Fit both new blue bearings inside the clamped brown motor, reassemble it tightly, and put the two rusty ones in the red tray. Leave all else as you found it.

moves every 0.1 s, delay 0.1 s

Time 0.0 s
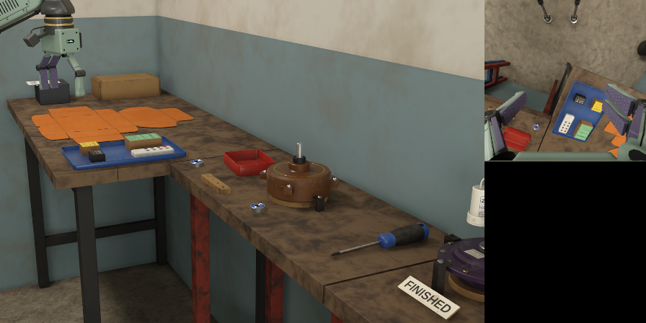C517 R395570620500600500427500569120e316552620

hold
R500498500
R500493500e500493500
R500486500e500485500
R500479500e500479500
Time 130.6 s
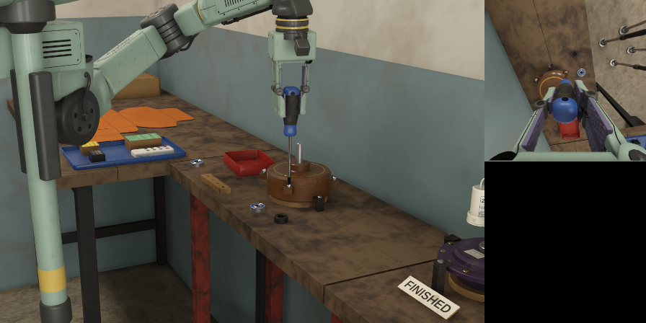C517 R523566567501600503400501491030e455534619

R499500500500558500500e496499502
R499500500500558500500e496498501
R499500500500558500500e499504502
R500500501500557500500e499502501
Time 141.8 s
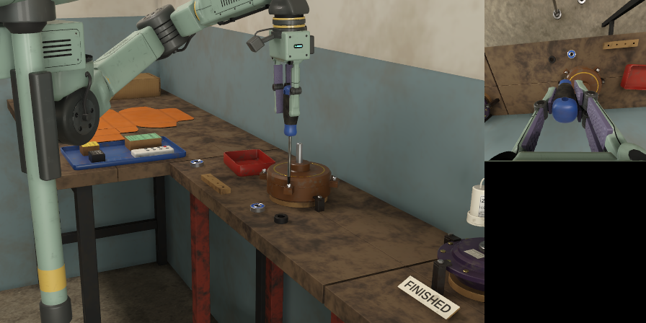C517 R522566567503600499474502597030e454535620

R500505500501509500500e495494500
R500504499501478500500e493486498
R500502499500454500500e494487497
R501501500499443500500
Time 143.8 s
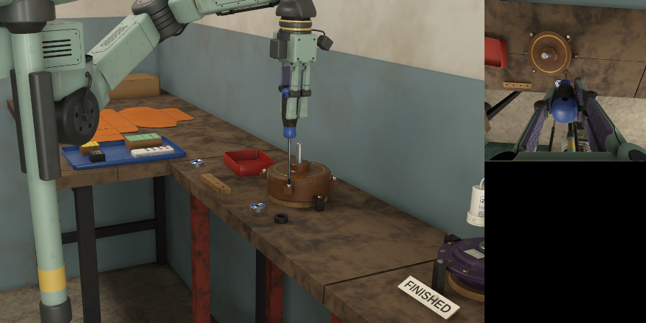C517 R523567567497600500557501418030e452526617

R499501500500441500500e497502503
R499501500500442500500e499504503
R500501500500447500500e497501502
R500501500499467501500
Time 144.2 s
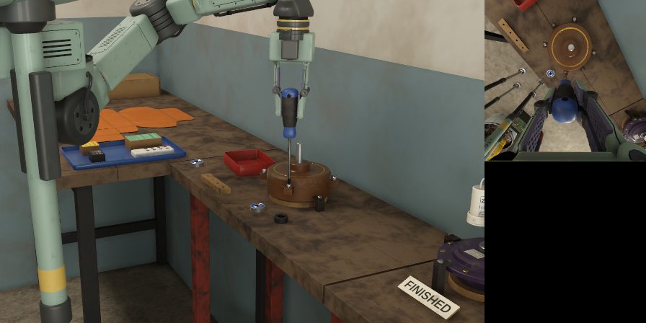C517 R523567567499600498600501491030e450526618

R500501500500488501500
R500501499500498500500
hold
R500501500
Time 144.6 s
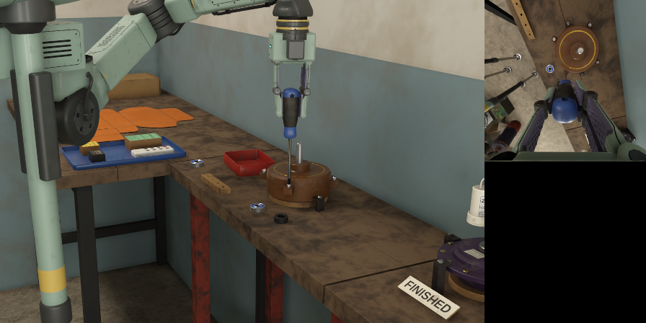C517 R523567567499600497599501511030e450525618

hold
R500498500
R500495500500505501500
R500495500500524501500
R501498500500546500500
R501500500500555500500
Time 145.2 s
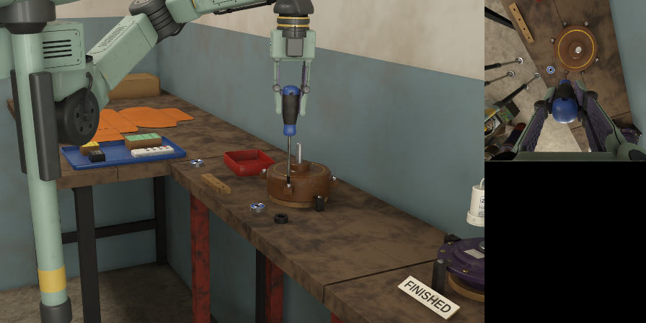C517 R523566567498600497600502495030e451526618

R501500500500557500500
R501499499500559500500e509510500
R501500500500559500500e506505499
R500500500500558500500e502499498
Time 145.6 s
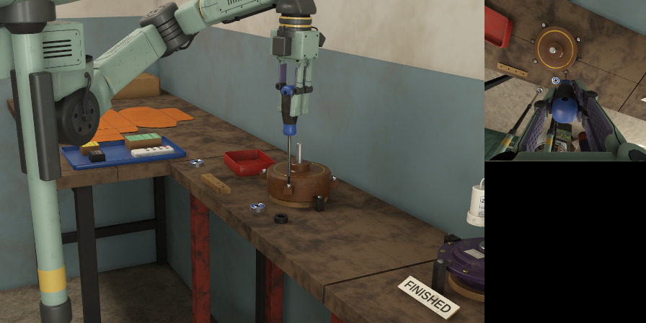C517 R523566567497600499563501422030e456533618

R500500499500559500500e500498499
R500499499500559500500e500497499
R500500499500557500500e501500500
R500500499500558500500e499499500
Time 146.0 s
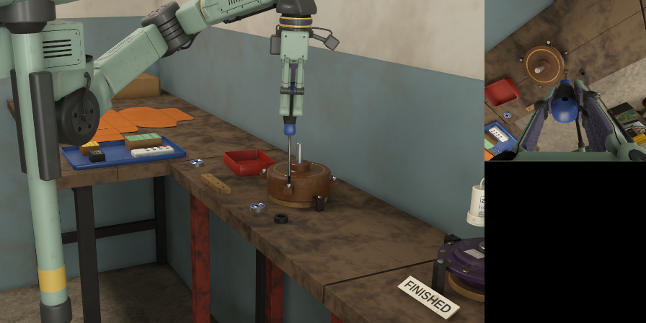C517 R523566567497600502481501402030e457533618

R500500499500559500500e499501501
R499500500500557500500e498500501
R499500500500558500500e498502502
R499499500500558500500e498502502
